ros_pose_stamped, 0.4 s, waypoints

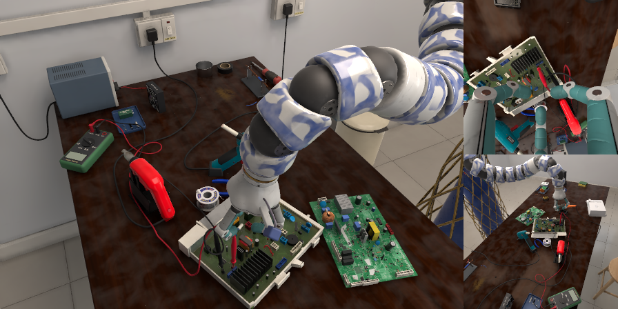R 795 -60 922, 13 -13 -98, 76 -63 18, 34, tips 0 -25 133, 21 13 133, -22 13 133. Camera 994 319 1492, -31 -67 -67, -91 43 0
pose: {position: {x: 0.7950, y: -0.0605, z: 0.9224}, orientation: {x: 0.901, y: 0.423, z: 0.032, w: 0.086}}
gripper: {position: 0.0341}
thumb: {thumb_x: 0.0000, thumb_y: -0.0248, thumb_z: 0.1327}
index: {index_x: 0.0215, index_y: 0.0129, index_z: 0.1328}
middle: {middle_x: -0.0217, middle_y: 0.0129, middle_z: 0.1328}

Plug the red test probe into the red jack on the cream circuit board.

pose: {position: {x: 0.8135, y: -0.0583, z: 0.9249}, orientation: {x: 0.836, y: 0.544, z: -0.026, w: 0.071}}
gripper: {position: 0.0340}
thumb: {thumb_x: 0.0000, thumb_y: -0.0246, thumb_z: 0.1332}
index: {index_x: 0.0219, index_y: 0.0132, index_z: 0.1328}
middle: {middle_x: -0.0219, middle_y: 0.0133, middle_z: 0.1325}
